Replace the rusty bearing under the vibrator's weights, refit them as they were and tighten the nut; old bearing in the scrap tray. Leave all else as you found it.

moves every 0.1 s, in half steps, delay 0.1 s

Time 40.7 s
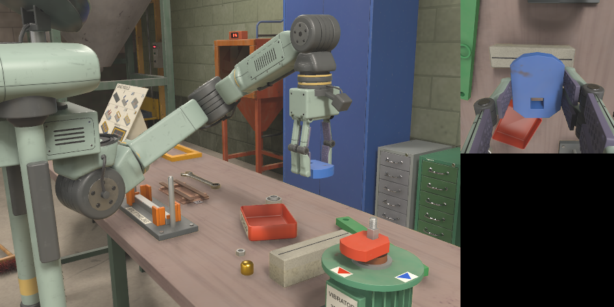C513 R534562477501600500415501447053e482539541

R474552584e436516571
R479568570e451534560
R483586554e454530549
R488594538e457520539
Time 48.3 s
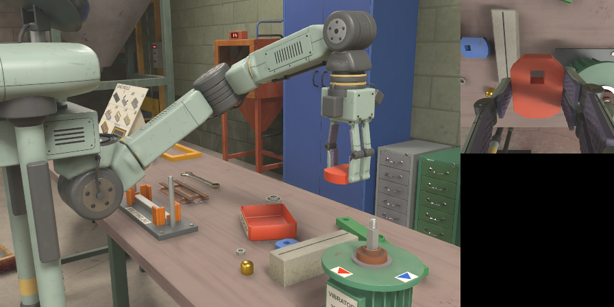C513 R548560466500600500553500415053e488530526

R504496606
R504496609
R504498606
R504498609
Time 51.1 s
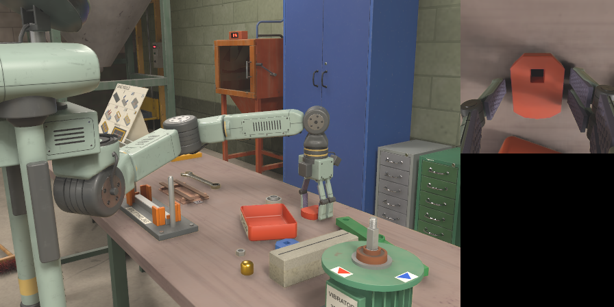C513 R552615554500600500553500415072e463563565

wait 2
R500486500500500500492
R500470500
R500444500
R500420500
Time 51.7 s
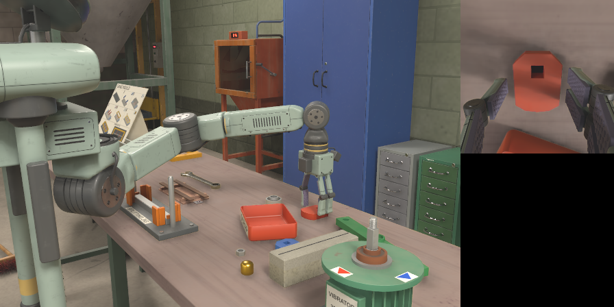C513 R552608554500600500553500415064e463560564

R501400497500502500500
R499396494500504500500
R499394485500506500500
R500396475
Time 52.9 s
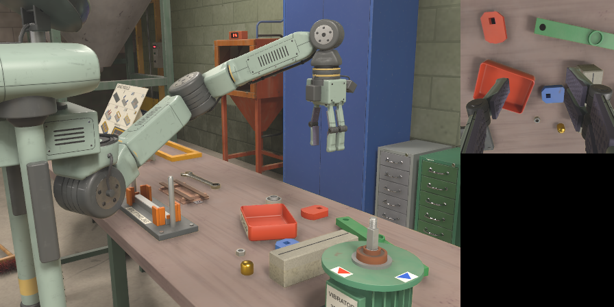C513 R551561517500600500546500411064e473534547

R499500392498504501500
R500502389498506501500
R500500389
R499500392500504500500
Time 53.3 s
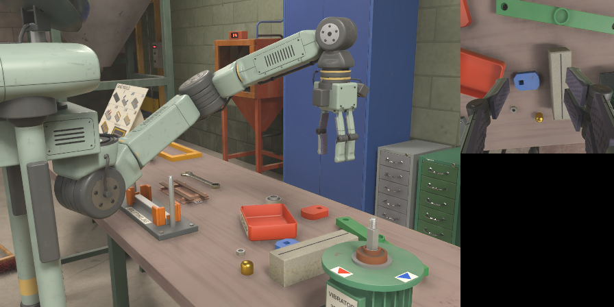C513 R551561493500600500543500410064e480533539

R497500393500504500500
R499500392500504500500
R499500392497504499500
R499500392497504499500
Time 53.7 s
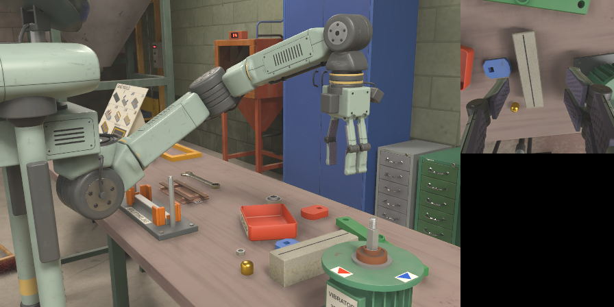C513 R550561469500600500540500408064e488531526

R500500394500504500500
R499500392500506500500
R498500390
R498500394499504498500
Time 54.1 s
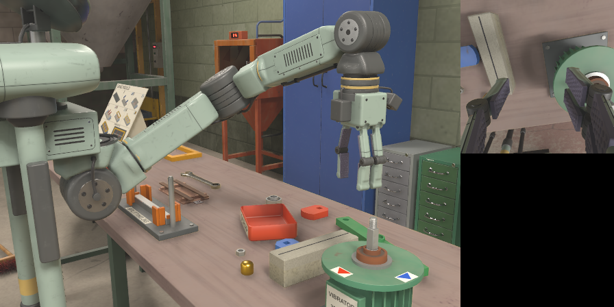C513 R550561445499600500537501407064e495530510

R498500394499504498500
R499502401497504499500
R499510426
R499524451500502500500
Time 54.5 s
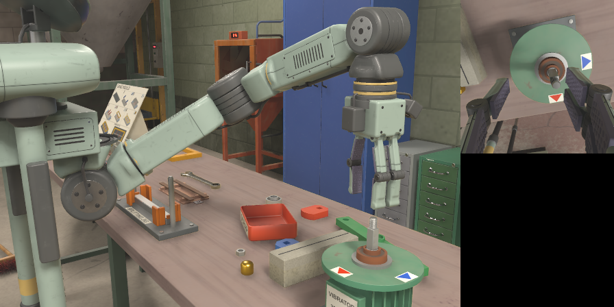C513 R550562424500600500534500406064e499530493

R501548477
R501570493
R501574502
R501564502
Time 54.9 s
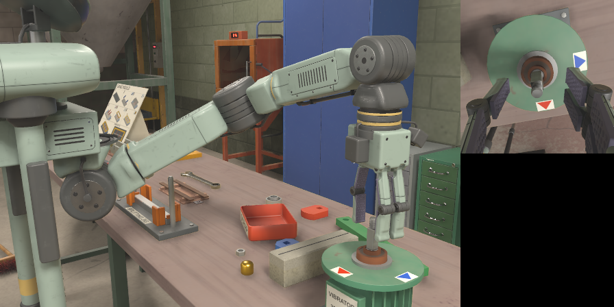C513 R550575421500600500534500406064e502536494

R500546500
R500528500
R498512501
hold
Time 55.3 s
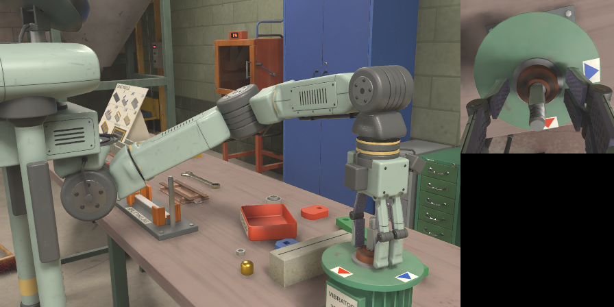C513 R550582421500600500534500406064e503538496

R500500500
R500500500500500500460
R500500500500500500460
R500500500500500500460
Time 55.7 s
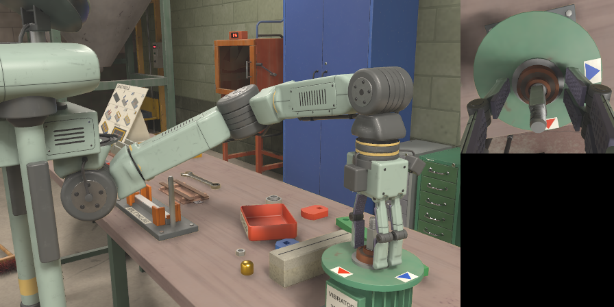C513 R550582421500600500534500406057e503539496

R500500500500500500460
R500500500500500500460
R501500502500500500490
R500500500500500500490
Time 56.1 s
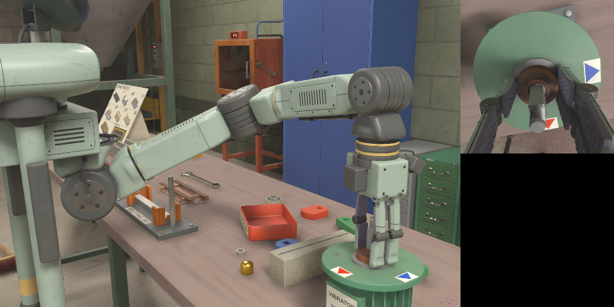C513 R550582421500600500534500406045e503539496

R500500500500500500490
hold
hold
hold
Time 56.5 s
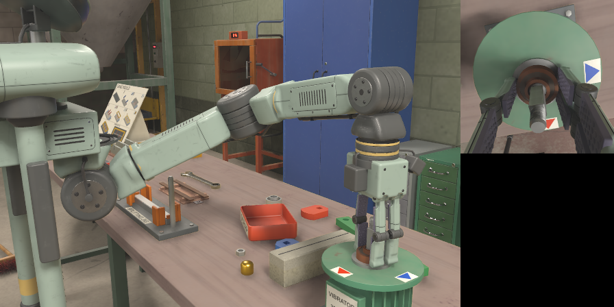C513 R550582421500600500534500406045e503539496

hold
R500496500
R500492500
R500488500
R500484500
R500482500
R498480501
hold
hold
R498476501
R498472501
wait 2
R498468501
R498466501
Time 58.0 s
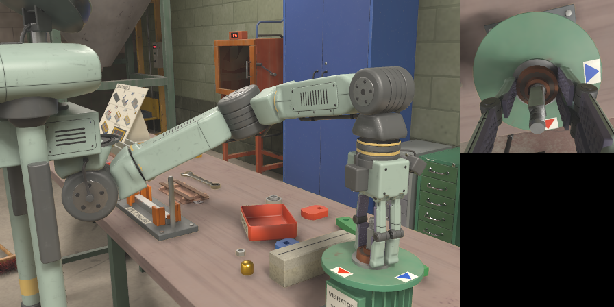C513 R550582421499600500534500406045e503538496

R498464501
hold
hold
hold
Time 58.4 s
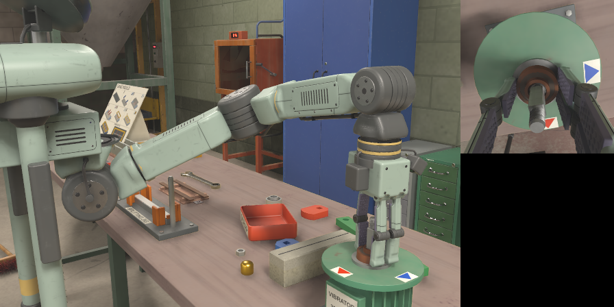C513 R550582421499600500534501406045e503538496

R498462501
R498460501
hold
R498464501
hold
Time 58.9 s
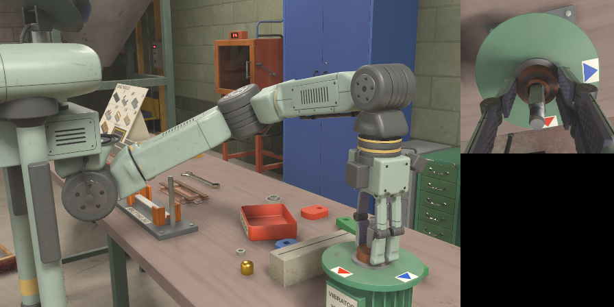C513 R550581421499600500534501406045e502538496

hold
R498462501
R498458501
R498456501
R498454501
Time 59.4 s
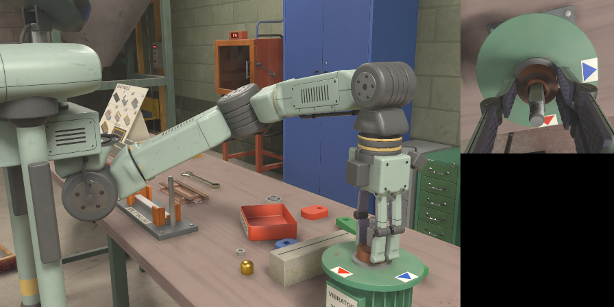C513 R550580421499600500534501406045e502537495

R498418501
R498400501
R496406502
R497434504
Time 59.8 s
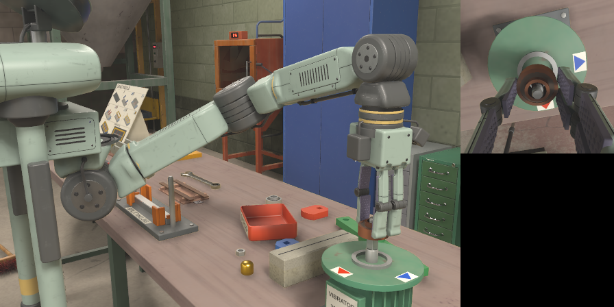C513 R550565421500600500534500406045e499531491

R497456520501502502500
R488496541
R479510570500504500500e491506582
R473506594500504500500
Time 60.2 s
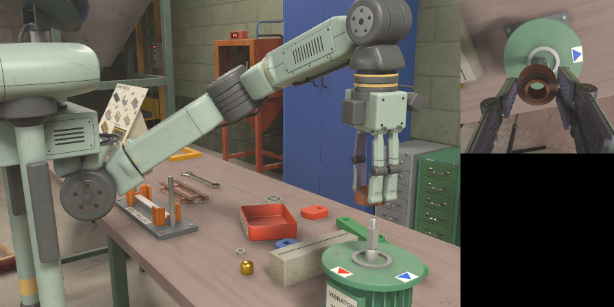C513 R548560427500600500532500405045e497529499

R470498602500504500500
R468498606501504502500
R470498605501506502500
R469500603
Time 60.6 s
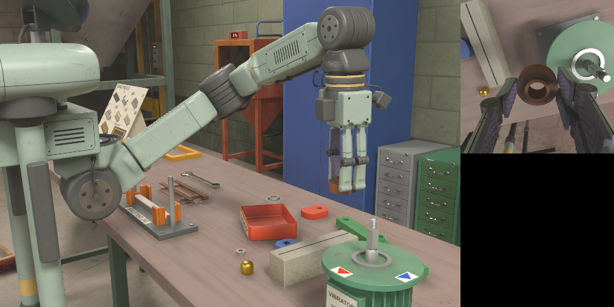C513 R541559450501600500529499404045e490529521

R468500606501504502500
R469498603501506502500
R469500603e454520575
R469500603501504502500
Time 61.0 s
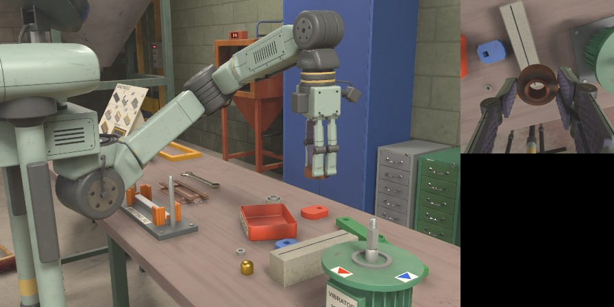C513 R534559472501600500526499403045e479532540

R471500604499506503500
R469500607
R468500606501504502500
R469502603503506501500e431508550
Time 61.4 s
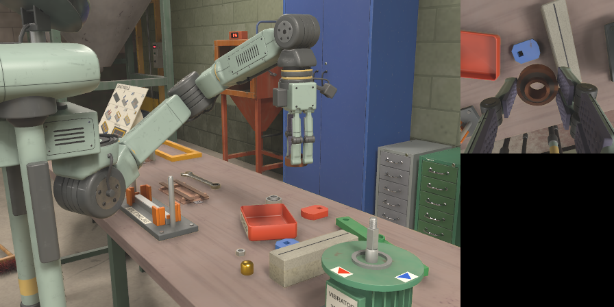C513 R528560495500600499523499403045e466536554

R470514602e422504546
R470526597500504500500e426514544
R474544587501506502500e427512537
R476562578501504502500e432520534
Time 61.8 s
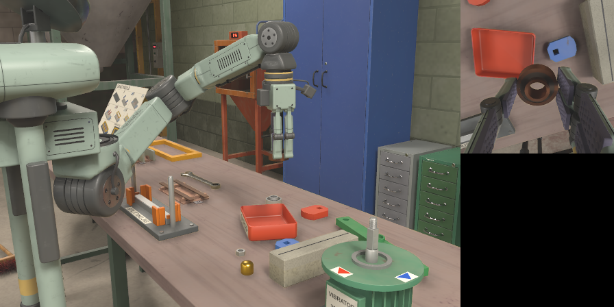C513 R521564517501600500519499402045e449539563

R481580562500504500500
R488590545500506500500e455536526
R492600532e462524518
R494600519500504500500e473530517
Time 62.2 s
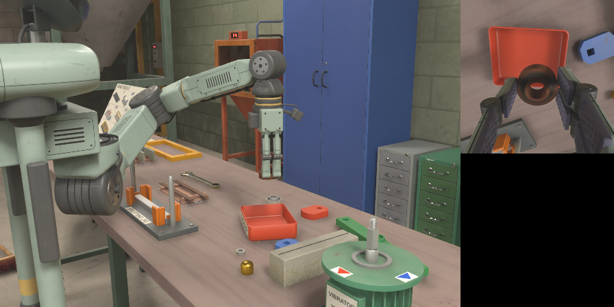C513 R518583530500600500515500401045e439546569

R498602508
R499596503500504500500
R500578500
R499558498
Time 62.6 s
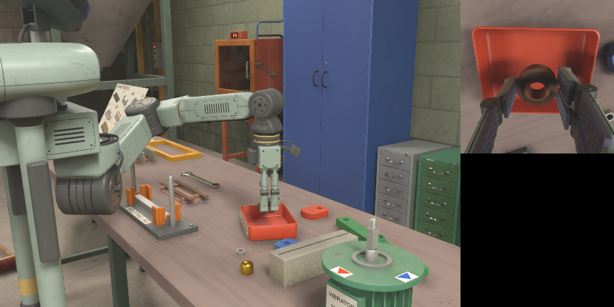C513 R517605532499600500512500401045e437555572

R499536498
R500522500499500498517
R500510500
R500504500500500500500
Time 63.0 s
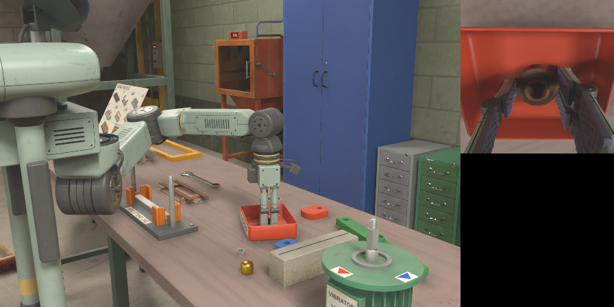C513 R517613531500600500512500401047e437558573

R500500500
hold
hold
hold
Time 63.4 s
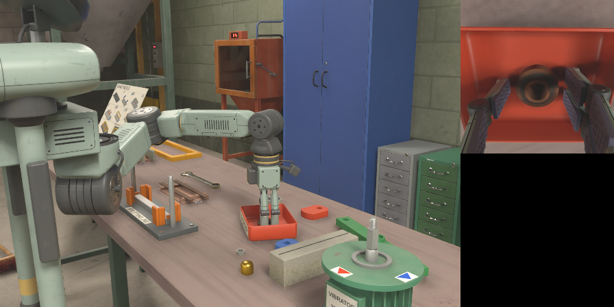C513 R517613531500600500512500401062e437558573

hold
R500488500
R500472500
R501448502
R501426506500500500497
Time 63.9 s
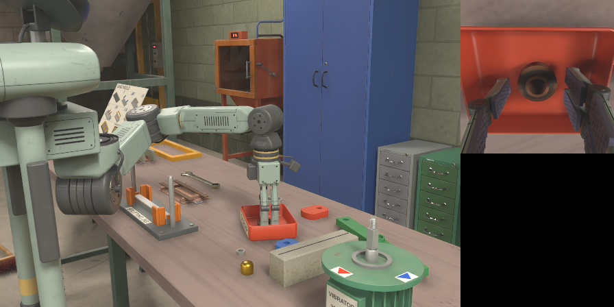C513 R517607532500600500512500401062e437555572

R504416520
R507418539
R511438564
R514462586
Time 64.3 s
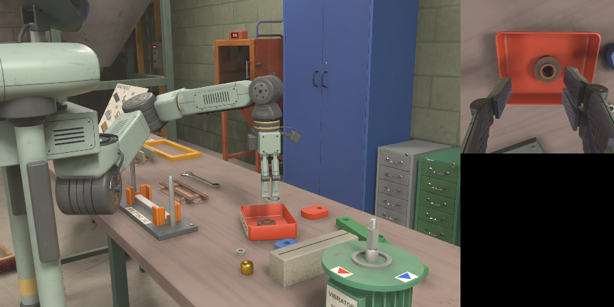C513 R519590540500600500512500401059e436548571

R517482600
R517496604
R516504602
R518510602e503492496
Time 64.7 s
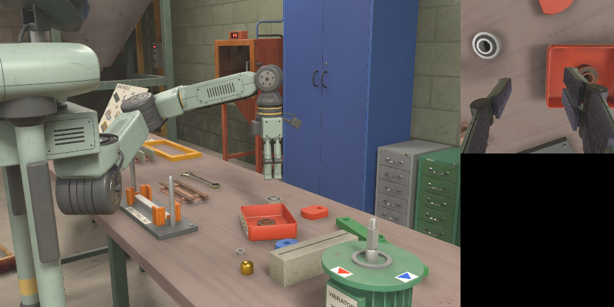C513 R522587562500600499512499401059e435549571

R516524594e505494497
R513540579
R510562553
R507570526
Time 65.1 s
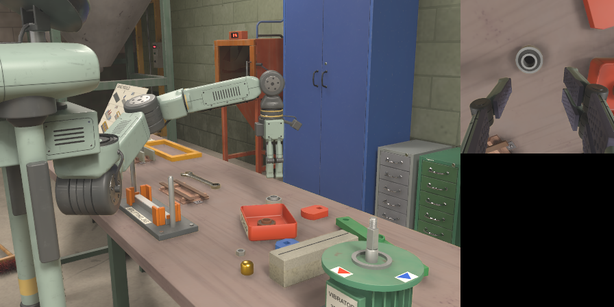C513 R525596579500600499512499401059e437552572

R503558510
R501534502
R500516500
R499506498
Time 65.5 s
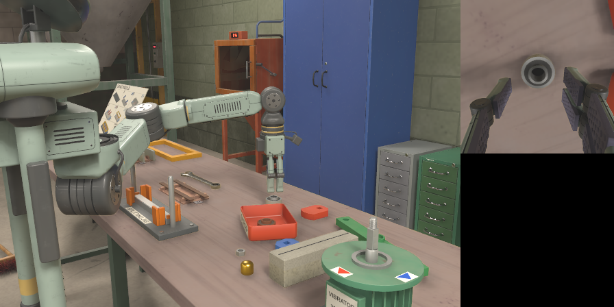C513 R525604580500600500512500401059e436556573

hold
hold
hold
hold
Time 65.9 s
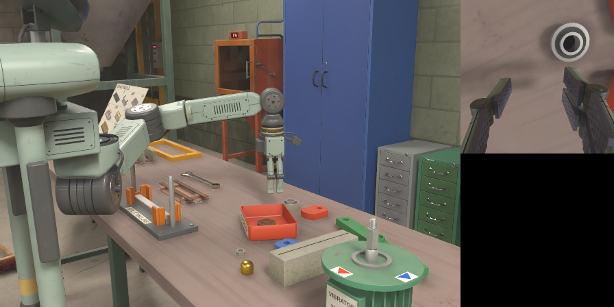C513 R525605580500600500512500401059e436556573

R511500494
R524500485
R541500471
R551500464
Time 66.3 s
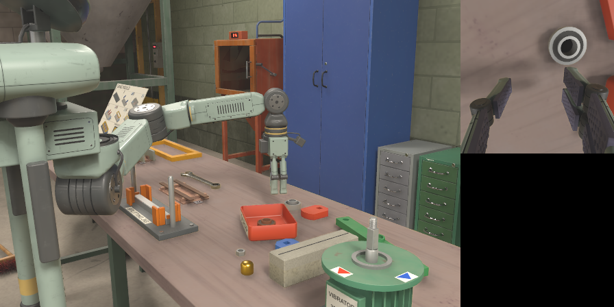C513 R530604577500600500512500401059e441556572

R545500469
R530500480
R515500490
hold
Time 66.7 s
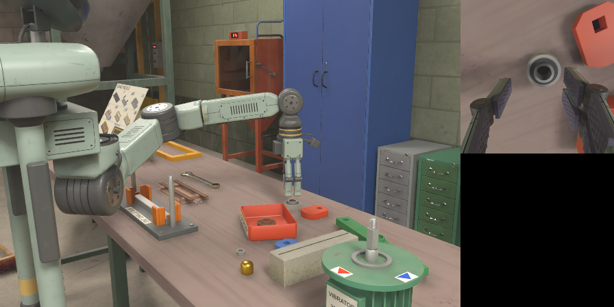C513 R537604572500600500512500401059e448555570

hold
R504506498500500500481
R506512494
R508520494
R508526494
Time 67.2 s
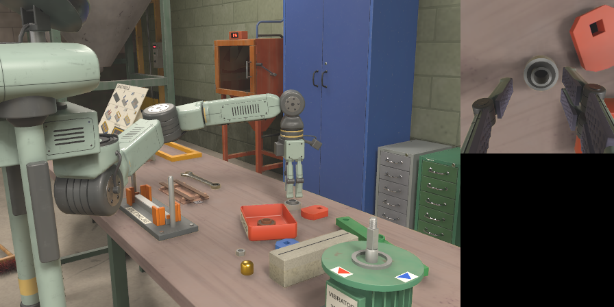C513 R538606571500600500512500401049e449556570

R505524497
R502516499
hold
R498502501
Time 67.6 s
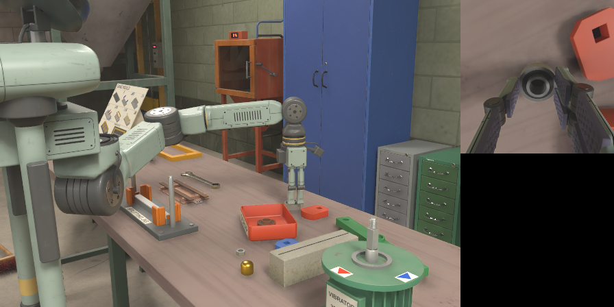C513 R539611570500600500512500401040e449558570

R498500501500500500460
R500500500
hold
hold
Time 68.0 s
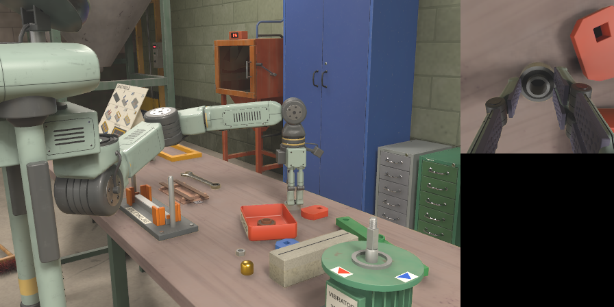C513 R539611570500600500512500401030e449558570

hold
hold
hold
hold
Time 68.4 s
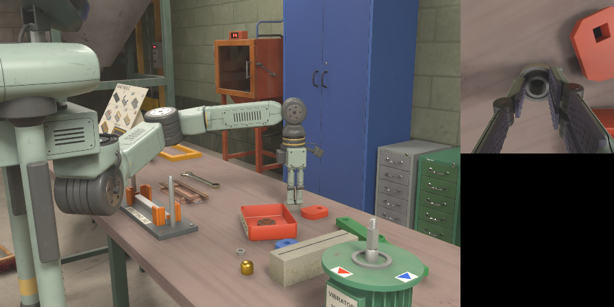C513 R539611570500600500512500401026e449558570

hold
hold
R500488500
R500472500
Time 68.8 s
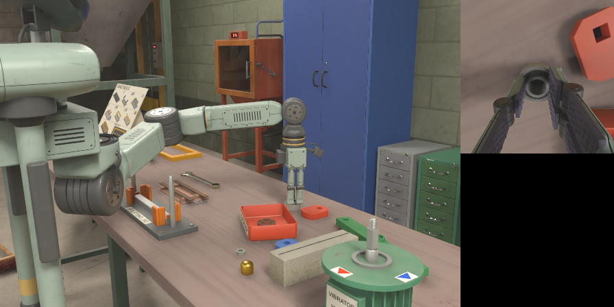C513 R539611570500600500512500401025e449558570

R500444500
R500418500
R501400497500498500500
R502396495500496500500
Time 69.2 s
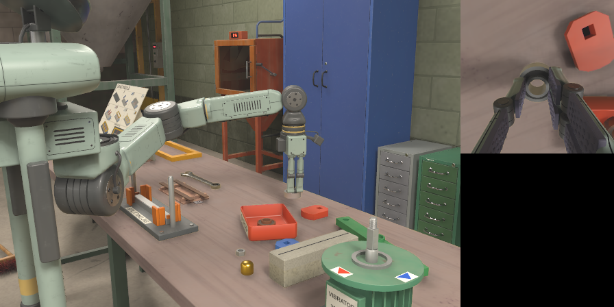C513 R539597570500600500512500401025e450550567

R501394486500496500500
R501396477500496500500
R502404461502496499500
R505410445502496499500
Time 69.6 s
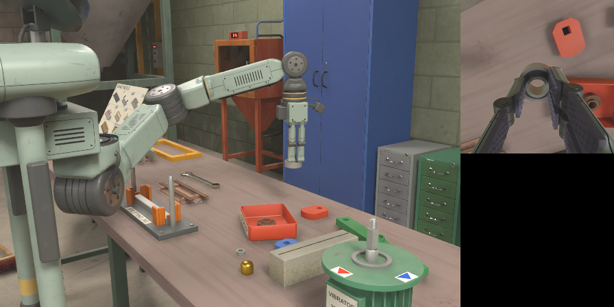C513 R539574566500600500516500401025e453539562

R507426428500496500500
R506442413
R507462403501496502500
R508476396
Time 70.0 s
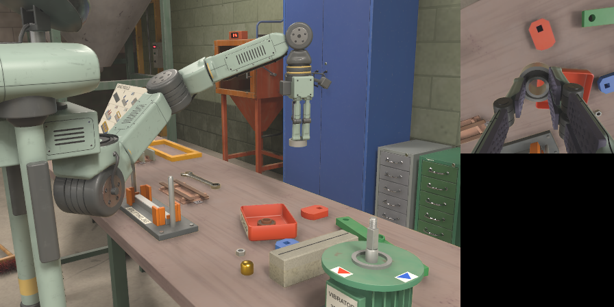C513 R541559549500600500518500402025e457531555

R509490393498496501500
R508498396497496499500
R507500394497496499500
R509500393500496500500
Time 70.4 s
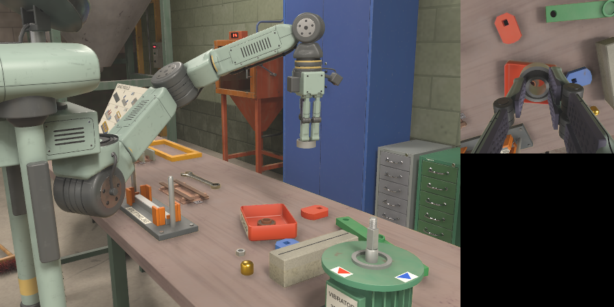C513 R542557526500600500521500402025e462528550

R509500393500496500500e539496470
R508498396e549514474
R507498394498496501500e550512467
R509500393
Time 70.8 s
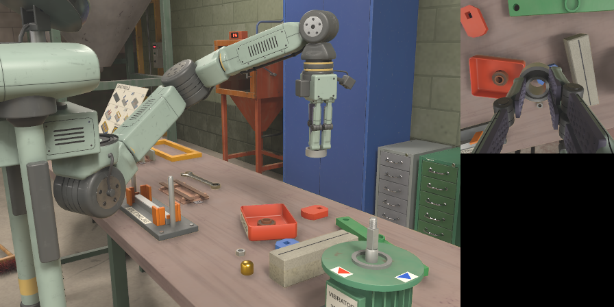C513 R544557503500600500524500403025e472528543

R508500392500496500500
R507498394499496498500
R507498394499496498500e551510448
R508498396e556516443
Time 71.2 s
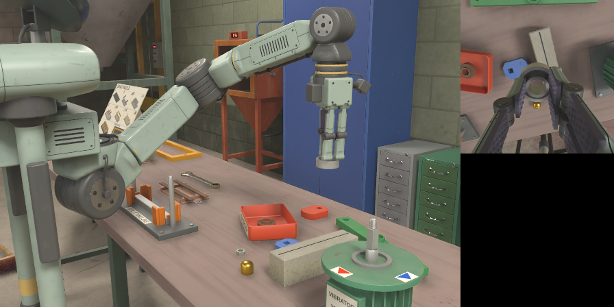C513 R546557479500600501527501404025e482527531

R509502393498496501500
R508500392
R509498393499496498500
R509498393499496498500
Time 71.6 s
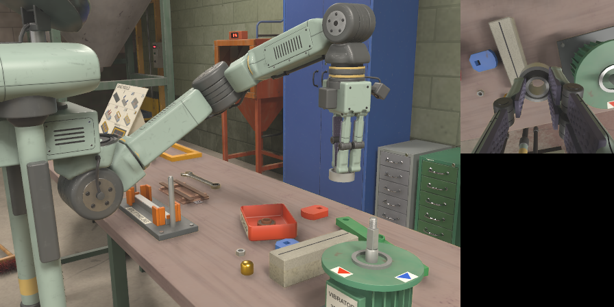C513 R547557455499600500529500404025e491527515

R508500396499496498500
R508500396499496498500
R507500403
R506504413500498500500
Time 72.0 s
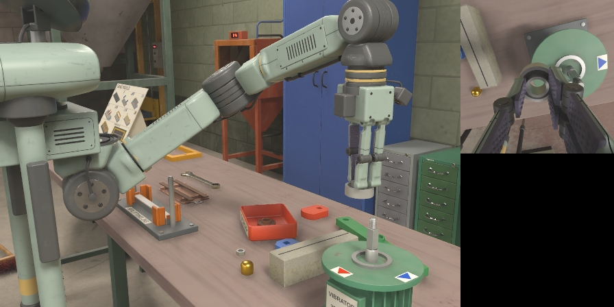C513 R549557432500600500532500405025e497527496

R504510444
R502514474499498498500
R501510493
hold
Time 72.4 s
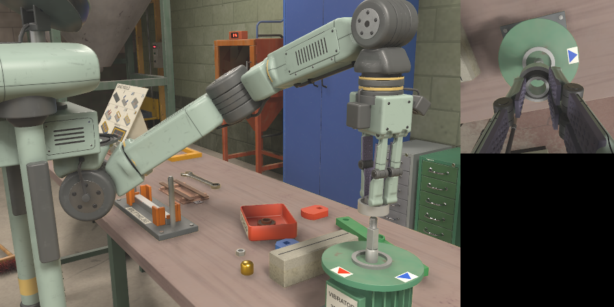C513 R550560421500600500534500406025e498529489

R500500500
hold
R500502500
R500510500
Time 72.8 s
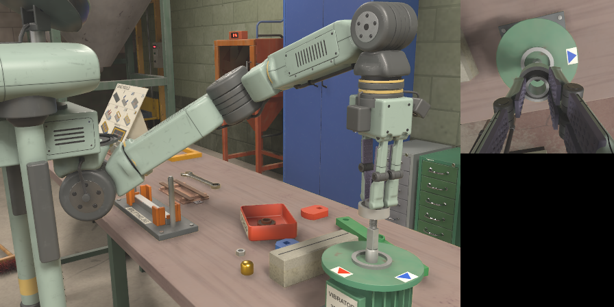C513 R550560421500600500534500406025e498529489

R500522500
R500540500
R500552500
R500546500
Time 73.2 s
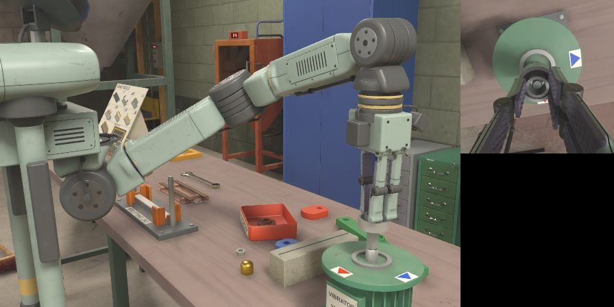C513 R550568421500600500534500406025e500532492

R501538502
R500528500
R500518500
R500512500
